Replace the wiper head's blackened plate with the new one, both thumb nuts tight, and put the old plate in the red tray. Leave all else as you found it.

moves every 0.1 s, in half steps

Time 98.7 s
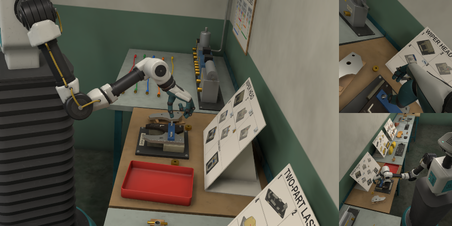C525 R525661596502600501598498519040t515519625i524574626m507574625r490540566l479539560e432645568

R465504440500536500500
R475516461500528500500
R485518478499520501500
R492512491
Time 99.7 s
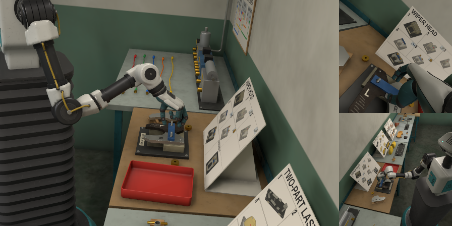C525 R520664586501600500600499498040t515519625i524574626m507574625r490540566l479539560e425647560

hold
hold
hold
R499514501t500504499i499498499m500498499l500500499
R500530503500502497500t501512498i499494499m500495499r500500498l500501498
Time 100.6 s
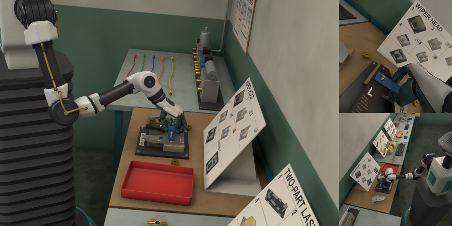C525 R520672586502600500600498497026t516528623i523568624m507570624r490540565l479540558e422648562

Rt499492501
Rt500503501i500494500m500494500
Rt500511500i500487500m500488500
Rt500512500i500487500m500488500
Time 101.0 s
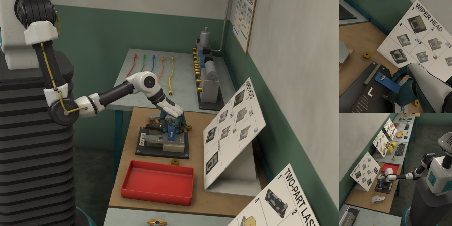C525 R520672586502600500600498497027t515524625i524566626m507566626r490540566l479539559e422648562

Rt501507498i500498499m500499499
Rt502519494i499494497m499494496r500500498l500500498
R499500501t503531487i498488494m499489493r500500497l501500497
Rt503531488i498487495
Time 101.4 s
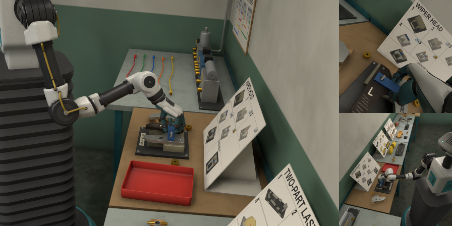C525 R520672586502600500600498497023t515526625i524565625m506565625r490540564l479539558e422648562

Rt503534487i498485495m499487494r500500497l501501497
Rt503533487i498486495r500500497
Rl500500498
Rr500500497l500500498
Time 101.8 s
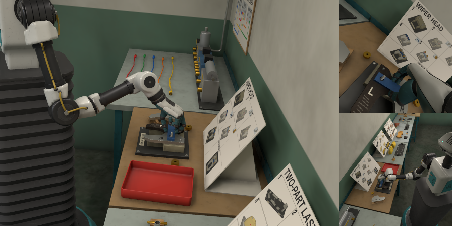C525 R520672586502600500600498497022t516527625i524564625m506564624r490540561l479540555e422648562

hold
R500486500r500501497l500501498
R500468500
R501444504
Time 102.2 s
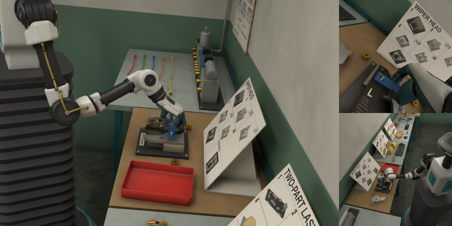C525 R520669586502600500600498497020t515529624i524564625m506565624r490541558l479541552e423648561

R502426511499498499500t504533486i497482494m500483493r499501498l500501499
R517432533500494500500t503529489i498483495m500485494
R540458564500492500500t504532487i498482494m499483493l500501499
R555484590500492500500r500502499
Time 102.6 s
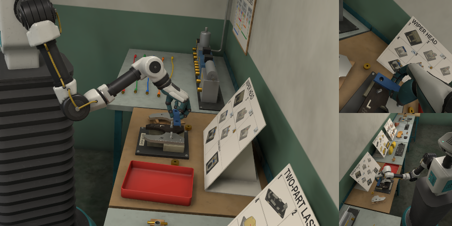C525 R524659592502600500600498500020t515529624i524564625m507564625r490542556l478542551e430646569

R563494602500492500500t504533486
R563496602500492500500
R561496599500492500500
R559494598500492497500
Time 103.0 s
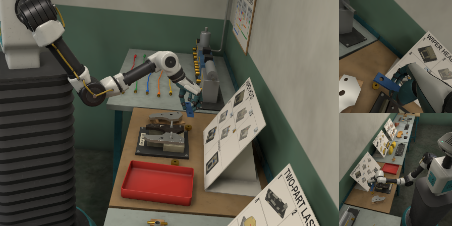C525 R537659613501600500600499506020t515529624i524564625m506564625r490543556l478542551e440640591

R561494599500492497500
R561496596500492497500
R561502596501492499500
R549524580501492499500
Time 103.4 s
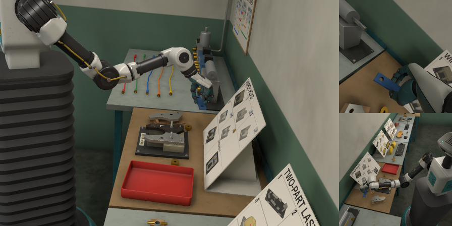C525 R551660635502600500599498512020t515529624i524564625m506564625r490543556l478542551e450628605

R533556554
R513580526500498497500
R502582509
R497572500501500499500
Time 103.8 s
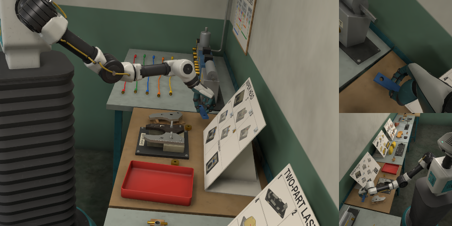C525 R555675641502600500599498514020t515529624i524564625m506564625r490543556l478542551e454622609

R497560497
R497546497
R497528500
R497516500t502517495i498491497m500492497
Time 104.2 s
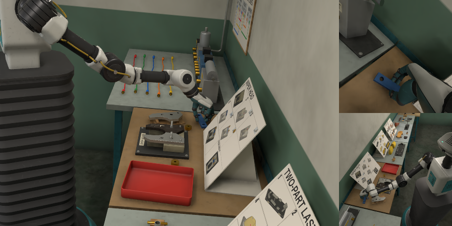C525 R555684640502600501599498514020t515529624i524564625m506564625r490543556l478542551e456621609

R497502500t500501500i500499500m500499500
Rt500498500i500502500m500502500
R497496500t500496500i500504500m500504500
Rt500491500i500510500m500510500r500499502l500499501
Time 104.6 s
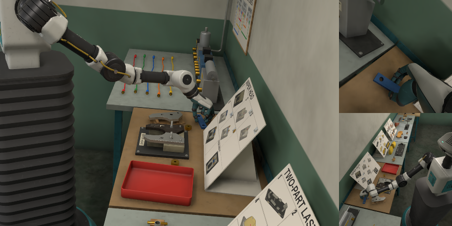C525 R555685640502600501599498514027t515525624i524567625m506567625r490543556l478542551e456621609

Rt500491500m500509500r500496504l501498505
Rt500494500i500506500m500506500r500499505l500499503
Rt500499500m500501500r500499503l501499505
Rr500501504l500499504
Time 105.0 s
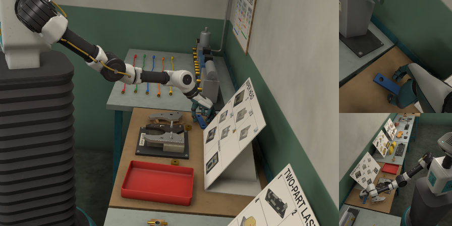C525 R555685640502600501599498514041t515518624i524574626m506575625r490541561l478540556e456620609

R494496500
Rt500501500r500501503l500499502
Rr500500502
Rl501500501
Rr500499501
Rr500499501
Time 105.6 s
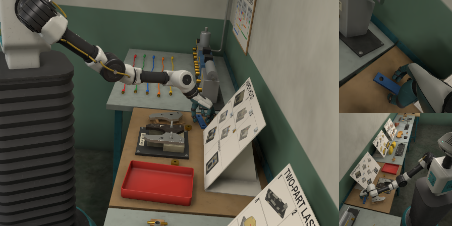C525 R555685640502600501599498514040t515519624i524574626m506574625r490541565l479539559e456621609

R496492501
R497474500r500499501
R497450500t500494500i500506500m500506500
R497422500t500482500i500517500m500518500
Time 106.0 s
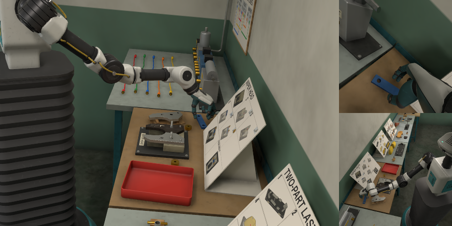C525 R555678640502600501599498514046t515516624i524578626m506577625r490540566l479539559e455622609

R493408498t500472499i500528500m500529500
R480410481499494501500t500476499i499521500
R462422459499488501500
R444452432499482501500i500503499
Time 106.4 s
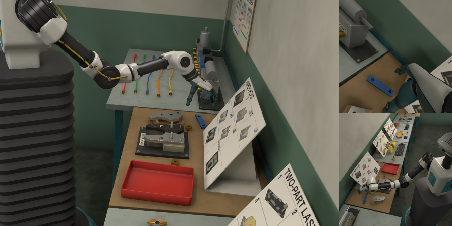C525 R550662635502600501598498519096t515490624i523602626m506604625r490540566l479539559e451627606

R433478415499480501500
R425496403499478501500
R424500404500478503500
R425500409500478503500
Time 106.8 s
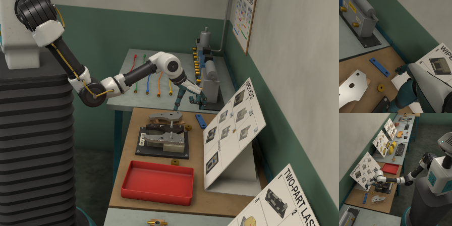C525 R535661616502600501594498534096t515489623i524604625m506604625r490540566l479539559e441640589

R429498413500478503500
R434498419499480501500
R442500431500482503500
R458514451500486503500
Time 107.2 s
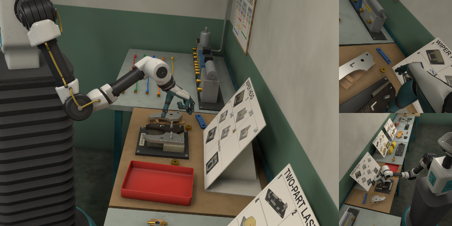C525 R523661600501600500589499546096t515489623i524604625m506604625r490540566l479539559e433645566

R475526469500490503500
R488524487499494501500
R494512497
R499502501
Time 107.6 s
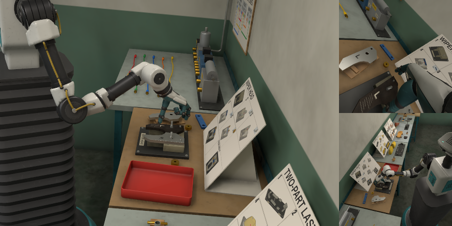C525 R521666597501600500587500550096t515489623i524604625m506604625r490540566l479539559e430645559

hold
hold
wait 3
R500498503
hold
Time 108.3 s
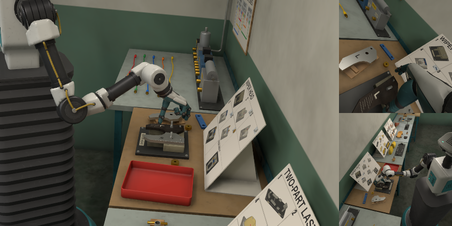C525 R521666597500600500587500549096t515489623i524604625m506604625r490540566l479539559e430645559

hold
hold
R500510503500498500500
R500524503
R497534503501498501500
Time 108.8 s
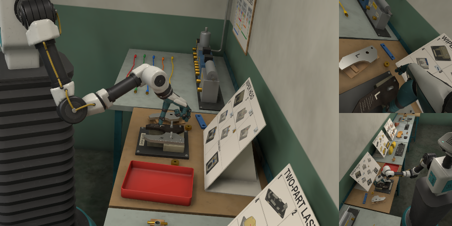C525 R521668597500600500587500550096t515489623i524604625m506604625r490540566l479539559e430645559

R497532503
R499526501500498500500
R499518501t500508501i500494501m500494500
R497508500500498500500t500515501i500487501m500488500
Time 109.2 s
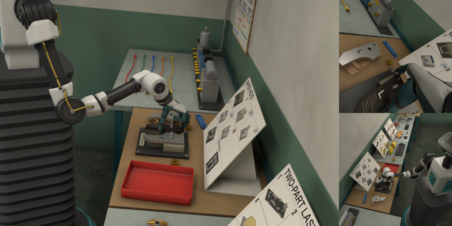C525 R521674598500600500586500551096t515491624i524603625m506603625r490540566l479539559e428646559

R496500501i500487500m500501500
R494498500t501508502i500499501m500495501
R494498500t502528502i499493502m500482500r500501498l500500498
Rt504548496i498481502m500469498r500500497
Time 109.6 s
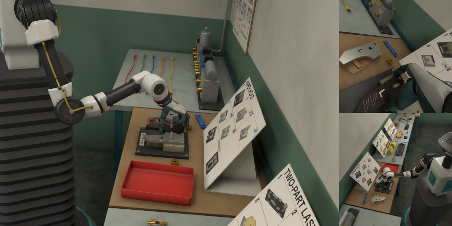C525 R521675597500600500586500552085t514499625i524594627m506604625r490540566l479539559e427646559

R496498501500500500500t504554492i498475500m500466497r500500497l501500497
Ri498479499m501465496r500500497
Rt505552491i497482499m502464496r500500497l501501497
Rr500500497
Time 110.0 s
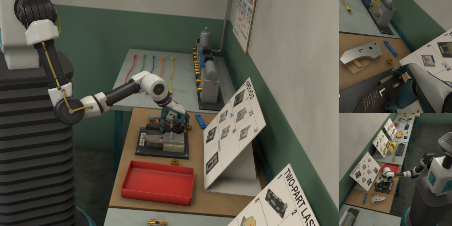C525 R520675597500600501586500552078t514502626i526587628m503603625r490540562l479539556e427646558

Rr500500497l500500498
Rr500500497l500500498
R500494503
R500486503
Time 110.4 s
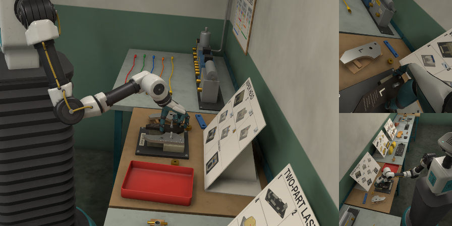C525 R520675597499600500585500552078t514502626i526587627m503603625r491540558l479540553e427645558

R500476503r500501498l500501498
R500468503
R499464501
R499464501t502552491i496484500r499502499l500501499
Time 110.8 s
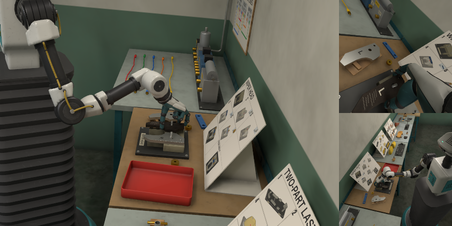C525 R520671597500600500586500552078t516502626i526587627m503603625r491541557l479541551e428645558

R499464501
R499458501
R499450499t501551491i495483499m504463496r500501500
R500440497
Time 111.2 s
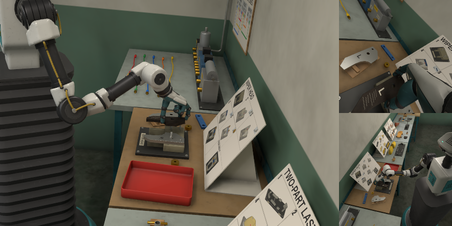C525 R520664597500600501586500552078t516502626i525587628m503603625r490542556l478542551e431644557

R502446482
R508462455
R510480437
R510490434
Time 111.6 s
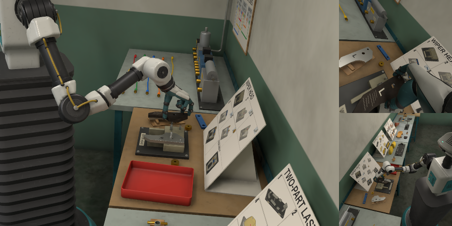C525 R522657589500600500586500552078t514502626i525587628m503603625r490543556l478542551e434638544

R508492444
R506494456
R504492472
R501494486
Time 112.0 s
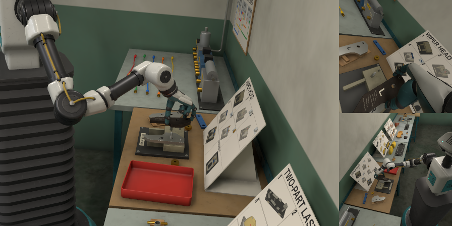C525 R524657579500600501586500552078t514502626i525587628m503603625r490543556l478542551e435630531

R499492496
hold
Rt502551491i495483499m505463496
hold
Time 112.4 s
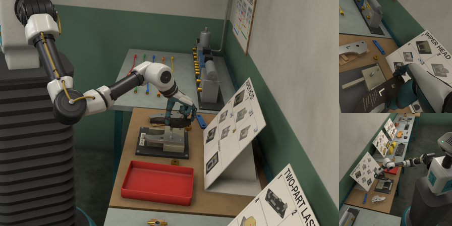C525 R524657579500600501586500552078t514502626i525587628m504603625r490543556l478542551e435629530

hold
B500500496
B501499485
B501498474
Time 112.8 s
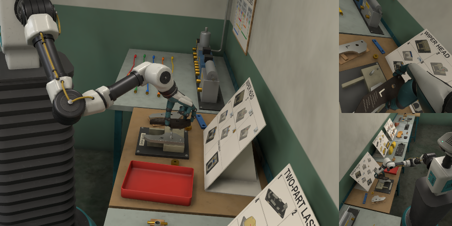C525 R524657577500600501586500551078t512502625i525587628m505604625r490543556l478542551e433629529

Rt505551491i494483499m504462496 B501498474
B501499485
hold
hold
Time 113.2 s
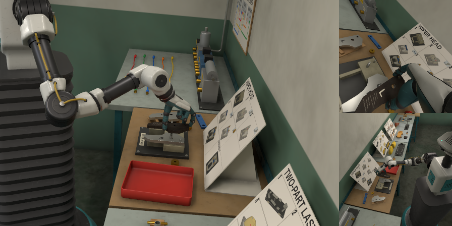C525 R522657568500600501589500546078t512502625i525587628m505604625r490543556l478542551e430629526

hold
Rt507551491
hold
hold
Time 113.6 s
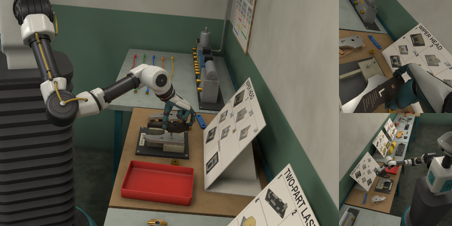C525 R522657569500600501589500546078t514502626i525587628m505603625r490543556l478542551e430629526

R497494481500492500500
R496494460500484500500
R493498433499476501500
R490502417499468501500
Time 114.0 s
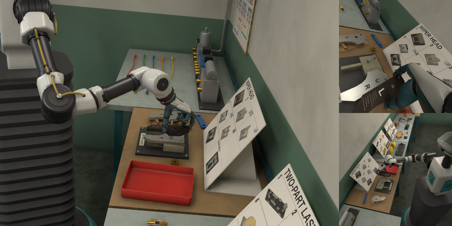C525 R522658561500600500584500555078t515502626i525587628m505603625r490543556l478542551e429619515

R485510406500462500500
R482514397500460500500
R481518393499462501500
R481518396499466501500
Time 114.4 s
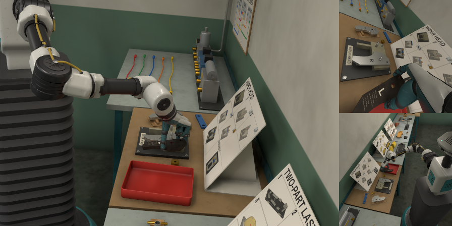C525 R519662541500600500566500575078t515502626i525587628m505603625r490543556l478542551e430592501

R482520403500478500500
R480518410
R480518418
R481514431t503551491i493482499
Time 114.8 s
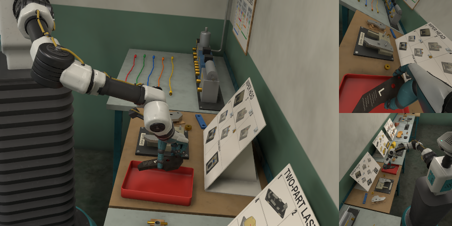C525 R516668522501600500559500581078t515502626i525587628m505603625r490543556l478542551e431585500

R485516448
R489516464
R491510484
R495500494
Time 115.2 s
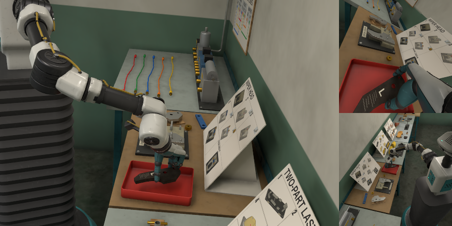C525 R514672513500600500559500581078t514502626i525587628m505604625r490543556l478542551e430589501

hold
hold
hold
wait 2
R494490503
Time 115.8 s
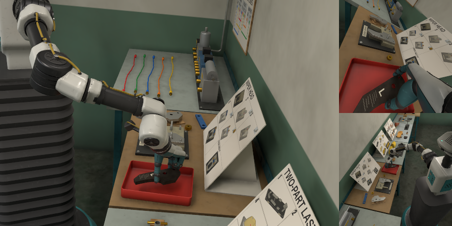C525 R514673513500600500559500581078t514502626i525587628m505604625r490543556l478542551e430590501

hold
hold
hold
R499510501
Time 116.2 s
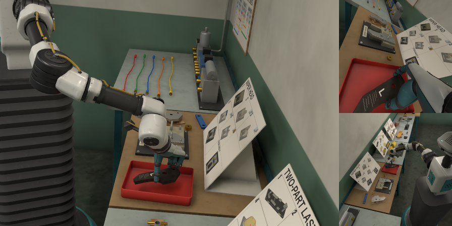C525 R514672513500600500559500581078t514502626i525587628m505604625r490543556l478542551e430589500

R499528501
R499538501
R500534500
R500526503
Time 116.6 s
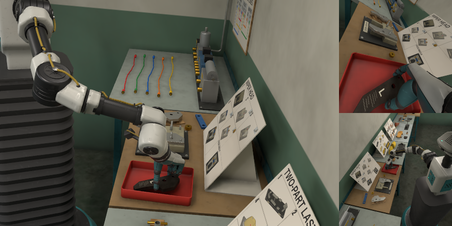C525 R514680512500600500559500581078t514502626i525587628m505604625r490543556l478542551e430601504

R498520504t504539497i496486500m503469499
Rt501513501i498496500m502490501
Rt500499500i500501500m500501500
Rt500497500i500503501m500503500
